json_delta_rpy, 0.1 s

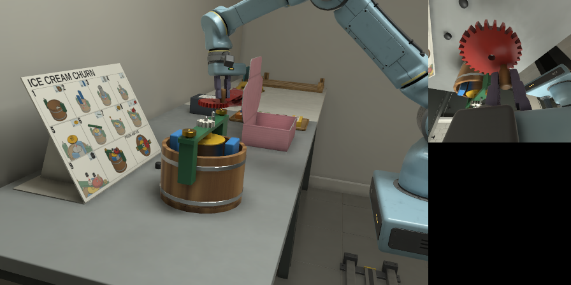R 625 -78 211, -15 14 -98, -71 -70 0, 17. Base. Camera 320 1040 407, 26 -92 -28, -95 -29 7

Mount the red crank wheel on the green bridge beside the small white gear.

{"arm": {"position": {"x": -1.0, "y": 4.4, "z": 9.5}, "rotation": {"roll": -0.1, "pitch": 0.2, "yaw": 7.0}, "grip": 0.14}}
